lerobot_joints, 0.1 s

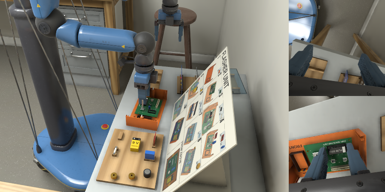R joints 1 -6 95 0 -88 3, 396 -223 39, 0 0 -100, 8 100 0, 41. L joints -15 3 99 0 -103 -67, 444 118 119, -1 0 -100, 99 13 -1, 94. Torso joints 807. Base. Camera 542 -1037 695, -14 77 -62, 98 18 0
{"right_j1.pos": 1.2, "right_j2.pos": -6.2, "right_j3.pos": 94.9, "right_j4.pos": -0.1, "right_j5.pos": -88.4, "right_j6.pos": 3.3, "right_grip.pos": 43, "left_j1.pos": -15.1, "left_j2.pos": 3.5, "left_j3.pos": 98.8, "left_j4.pos": -0.1, "left_j5.pos": -102.6, "left_j6.pos": -67.4, "left_grip.pos": 100, "t1.pos": 807.3, "forward.pos": 0.0, "left.pos": 0.0, "turn_left.pos": 0.0}

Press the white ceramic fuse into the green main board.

{"right_j1.pos": 2.4, "right_j2.pos": -6.5, "right_j3.pos": 99.6, "right_j4.pos": 0.4, "right_j5.pos": -92.9, "right_j6.pos": 3.6, "right_grip.pos": 43, "left_j1.pos": -15.2, "left_j2.pos": 3.5, "left_j3.pos": 98.7, "left_j4.pos": -0.1, "left_j5.pos": -102.5, "left_j6.pos": -67.4, "left_grip.pos": 100, "t1.pos": 807.4, "forward.pos": 0.0, "left.pos": 0.1, "turn_left.pos": 0.0}
